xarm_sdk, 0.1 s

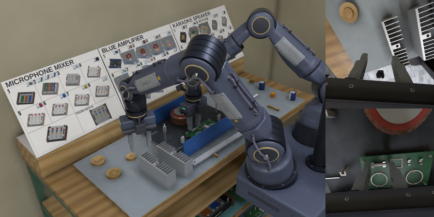R 472 68 907, 0 0 -100, -1 -100 0, 36. L 411 392 1012, 0 0 -100, -44 -90 0, 46. Base. Camera -377 949 1730, 65 -55 -51, -67 -74 -6
right.set_servo_cartesian([472.3, 67.8, 907.3, -179.9, 0.0, -0.5])
right.set_gripper_position(276)
left.set_servo_cartesian([411.2, 392.2, 1012.4, 179.8, 0.0, -25.9])
left.set_gripper_position(358)
base.move(0.0, 0.0, 0.0)

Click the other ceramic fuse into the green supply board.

right.set_servo_cartesian([471.2, 37.3, 921.2, -179.9, 0.0, -0.5])
right.set_gripper_position(353)
left.set_servo_cartesian([411.2, 392.1, 1012.4, 179.9, 0.1, -25.9])
base.move(0.1, -0.1, 0.0)
